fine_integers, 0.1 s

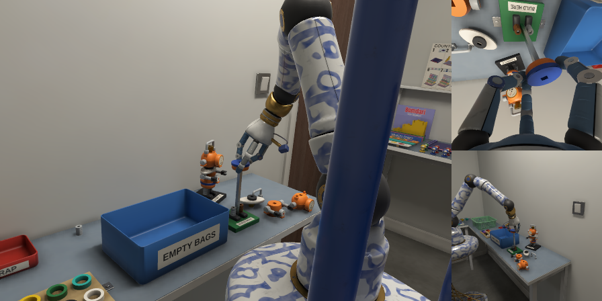R 542 -80 987, 26 35 -90, 8 92 38, 32, tips 0 -7 146, 51 29 147, -5 3 147. Base. Camera -282 422 1305, 85 -45 -28, -46 -89 6
54158,-8003,98708,1848,28367,5495,3210,0,-721,14609,5149,2914,14651,-511,269,14736,0,0,0

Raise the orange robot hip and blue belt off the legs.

54448,-7907,98596,139,28449,5952,1737,0,55,14219,3947,2279,14700,768,-436,13981,-7,1,0
